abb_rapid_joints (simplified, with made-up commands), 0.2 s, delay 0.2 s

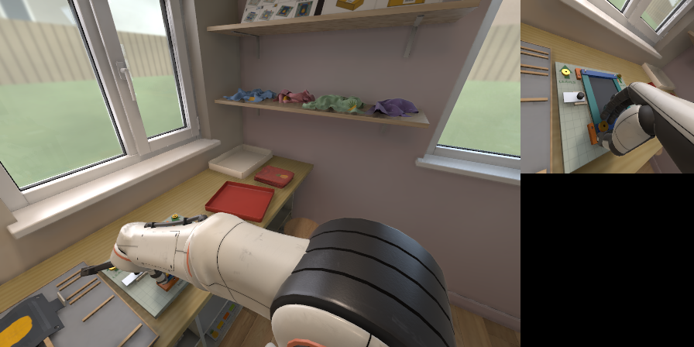R joints -14 -13 134 -51 42 56, 511 44 869, 0 1 -100, 90 -43 0, 29, tips 21 41 176, 34 92 177, 9 92 177, -14 57 94, -30 55 84. Torso joints 359. Base. Camera 7 95 1452, 64 -59 -49, -68 -73 0
MoveAbsJ [-14.0,-13.3,133.5,-50.5,42.2,56.4], v10, fine, tool0;
g_MoveTo 29.0;
Set_thumb [20.8,41.4,176.4];
Set_index [33.9,91.7,177.3];
Set_middle [9.0,91.8,177.5];
Set_ring [-13.8,57.3,93.9];
Set_little [-30.0,55.4,84.4];
Set_torso [359.2];
Set_base [0.0,0.0,0.0];

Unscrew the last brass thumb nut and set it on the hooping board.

MoveAbsJ [-22.2,-1.5,121.9,-62.9,75.0,84.9], v300, fine, tool0;
g_MoveTo 28.8;
Set_thumb [20.9,41.2,176.4];
Set_index [33.9,91.3,177.3];
Set_middle [8.5,91.4,177.5];
Set_ring [-13.9,57.3,93.3];
Set_little [-30.3,55.5,84.1];
Set_base [-0.1,0.1,0.0];
